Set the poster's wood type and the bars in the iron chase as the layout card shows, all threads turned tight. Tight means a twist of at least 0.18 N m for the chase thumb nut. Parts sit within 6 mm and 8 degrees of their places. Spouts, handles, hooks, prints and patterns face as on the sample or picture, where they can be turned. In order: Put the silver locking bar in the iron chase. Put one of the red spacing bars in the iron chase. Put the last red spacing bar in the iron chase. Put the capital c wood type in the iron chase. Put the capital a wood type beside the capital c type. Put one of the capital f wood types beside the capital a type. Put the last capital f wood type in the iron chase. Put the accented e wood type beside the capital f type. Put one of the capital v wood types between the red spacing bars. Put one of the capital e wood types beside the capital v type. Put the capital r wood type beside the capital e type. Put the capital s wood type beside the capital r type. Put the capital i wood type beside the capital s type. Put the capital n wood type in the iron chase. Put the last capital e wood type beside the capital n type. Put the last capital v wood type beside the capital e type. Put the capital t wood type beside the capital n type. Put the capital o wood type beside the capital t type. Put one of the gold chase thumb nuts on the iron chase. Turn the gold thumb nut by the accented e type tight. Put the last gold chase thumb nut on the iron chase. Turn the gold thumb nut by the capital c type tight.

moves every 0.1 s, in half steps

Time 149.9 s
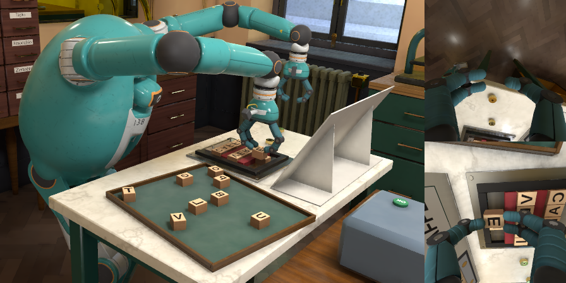C521 R539622555500600500422500562027t500476630i512520630m488520631e485549505 L576614666500600500592500462029t500523630i512478631m488478631e515546710

hold
R496504501
R494506502
R496510501
R500512500
R501512502
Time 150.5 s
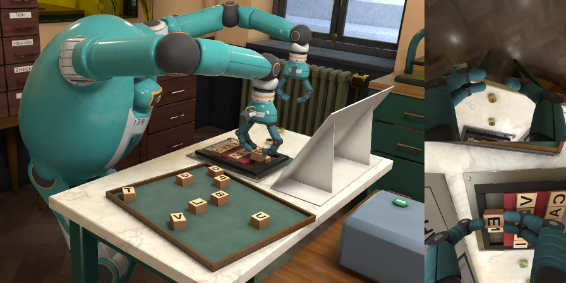C521 R538624555500600500422500562027t500476630i512520630m488520631e485550505 L576614666500600500592500462029t500523630i512478631m488478631e515546710

R501510502
R499508503
R499508503
R499508503
R498508501
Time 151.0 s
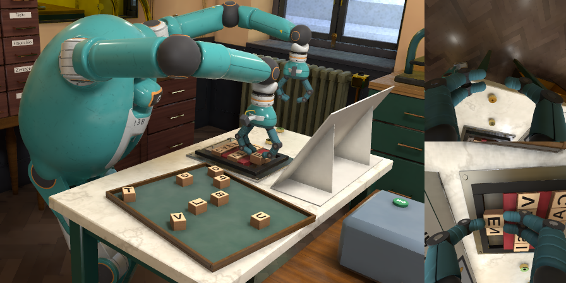C521 R538626555500600500422500562027t500476630i512520630m488520631e485551505 L576614666500600500592500462029t500523630i512478631m488478631e515546710

R500508500
R503510501
R503510501
R501510502
R501508502
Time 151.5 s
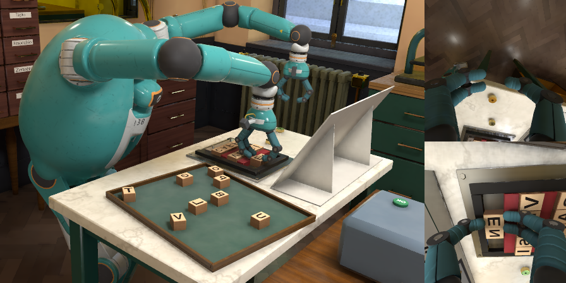C521 R538629556500600500422500562027t500476630i512520630m488520631e486552505 L576614666500600500592500462029t500523630i512478631m488478631e515546710

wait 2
Rt500509495i500494498m500493497
R500500500t500504498i500497499m500497499
Rt500499500i500501500m500501500
R502498499t500498500i500502500m500502500
R500492500t500496500i500504500m500504500
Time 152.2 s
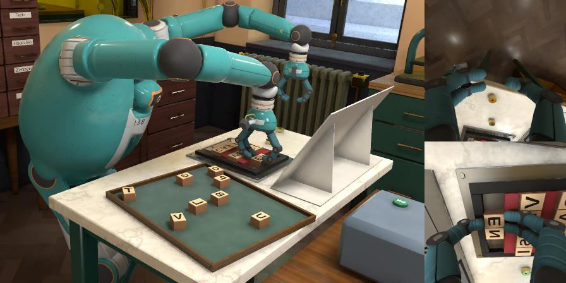C521 R538629556500600500422500562030t500475630i512521631m488521631e486552505 L576614666500600500592500462029t500523630i512478631m488478631e515546710

R500482500t500496500i500506500m500506500
R499466498500498500500
R495454493500494500500t500499500
R485456476500480500500
R475466452498462501500
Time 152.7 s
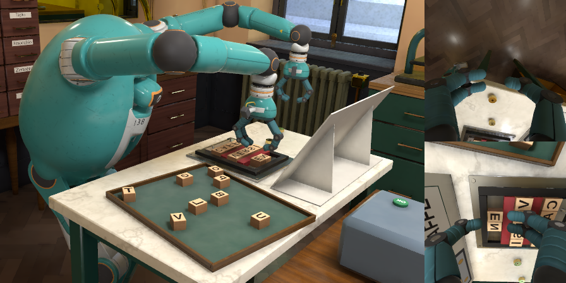C521 R536619552500600500415500553038t500471630i512526631m488526631e483548503 L576614666500600500592500462029t500523630i512478631m488478631e515546710

R459480423499436503500t500501500
R447494402501416502500e424494427
R439500386501406502500
R438500384500400500500
R436502384500400500500
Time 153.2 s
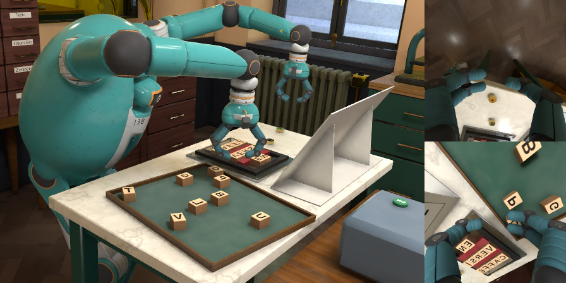C521 R522617527500600500401500484037t500472630i512527631m488527631e462547484 L576614666500600500592500462029t500523630i512478631m488478631e515546710

R440500388501402502500
R440500388499402503500
R440502389498404501500
R441502391500406500500
R445504396500408500500
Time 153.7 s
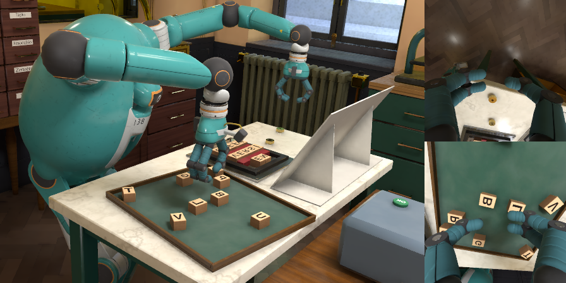C521 R504617494500600500458500409037t500472630i512527631m488527631e435548474 L576614666500600500592500462029t500523630i512478631m488478631e515546710

R447510398500410500500
R449518401500414500500
R453526408500420500500
R462526428500436500500
R475518454498458501500
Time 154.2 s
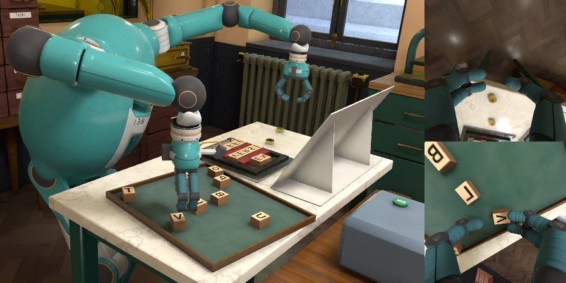C521 R491623470500600501525501403037t500472630i512527631m488527631e419547473 L576614666500600500592500462029t500523630i512478631m488478631e515546710

R487510475498478501500
hold
R499502498500498500500
hold
hold
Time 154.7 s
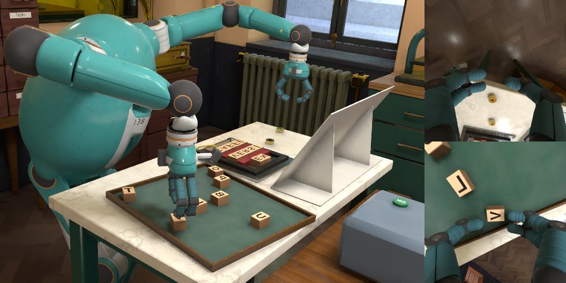C521 R490623468500600500532500405037t500472630i512527631m488527631e418547473 L576614666500600500592500462029t500523630i512478631m488478631e515546710

R501504502
R502514499
R501522497
R502522499
R500516500
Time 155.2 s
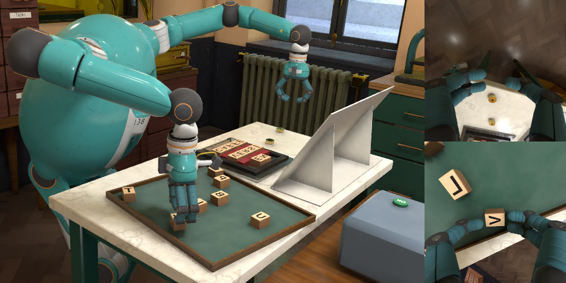C521 R490628468500600500532500405037t500472630i512527631m488527631e419548473 L576614666500600500592500462029t500523630i512478631m488478631e515546710

R498512501
R500506500
hold
R500500500
hold
Rt500501500i500499500m500499500
Rt500505500i500495500m500495500
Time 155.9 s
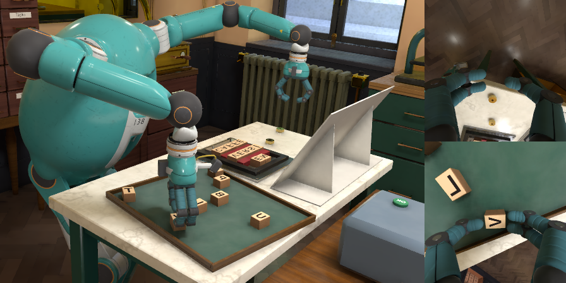C521 R490629468500600500532500405036t500473630i512526631m488526631e419548473 L576614666500600500592500462029t500523630i512478631m488478631e515546710

hold
Rt500504500i500495500m500495500
Rt500503500i500495500m500495500
Rt500498500i500499500m500499500
Rt500501498i500498499m500498499
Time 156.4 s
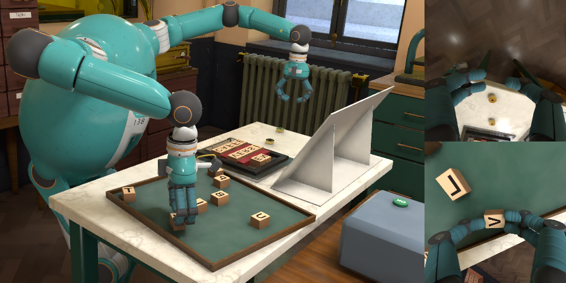C521 R490629468500600500532500405028t500476630i512521631m488521631e419548473 L576614666500600500592500462029t500523630i512478631m488478631e515546710

R500496500
R500488500t500504498i500497499m500497499
R500472500m500496499
R501456502i500496499
R507456514500512500500t500505498i500495498m500495498
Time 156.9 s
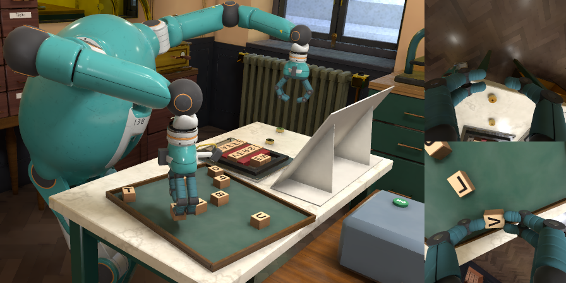C521 R490622468500600500530500405028t500476629i512520631m488520631e418547473 L576614666500600500592500462029t500523630i512478631m488478631e515546710

R517466530500528500500t500506498
R530478555500550500500t500507498i500494498m500494498
R543490580500574500500e545500501
R550498595500586500500t500508496m500493497e563500504
R554498600500590500500e570504505
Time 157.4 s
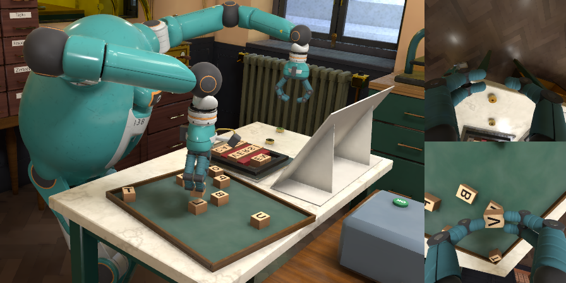C521 R501618488500600500472500404027t500476630i512520631m488520631e427547473 L576614666500600500592500462029t500523630i512478631m488478631e515546710

R551500599501592502500t500509495i500493497m500493497e575504510
R552500601500594500500
R554498602500594500500t500510495i500492497m500492497
R555500604500596500500
R556500606502600499500
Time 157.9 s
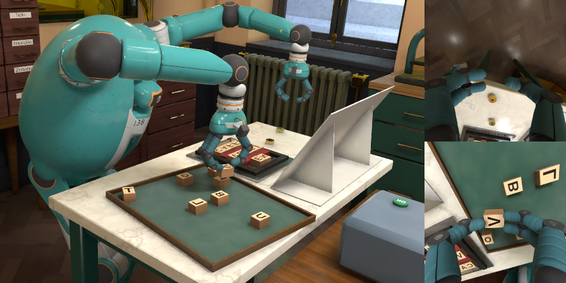C521 R516618516500600500408499461027t500476630i512520631m488520631e450548478 L576614666500600500592500462029t500523630i512478631m488478631e515547710

R556500607501600497500e592496546
R556502607499600498500e594496556
R556506607500600500500e593496565
R552512596502590499500
R542516579501574497500
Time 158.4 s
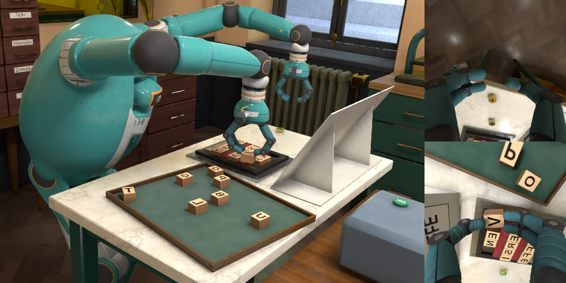C521 R531620544500600500411500545027t500476630i512520631m488520631e474548493 L576614666500600500592500462029t500523630i512478631m488478631e515546710

R530514555499552498500
R517506530500532500500
R506502513
hold
R500500500
hold
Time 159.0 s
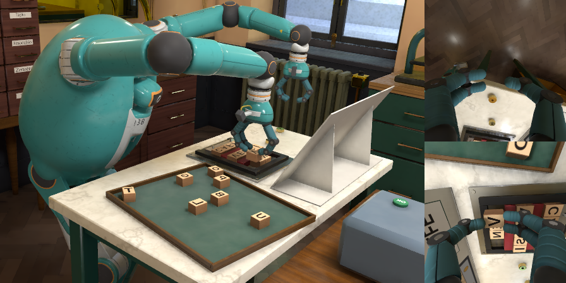C521 R534621550500600500421500562027t500476630i512520631m488520631e481549500 L576614666500600500592500462029t500523630i512478631m488478631e515546710

R500502500
R496504499
R493506498
R495508498500502500500
R498510501
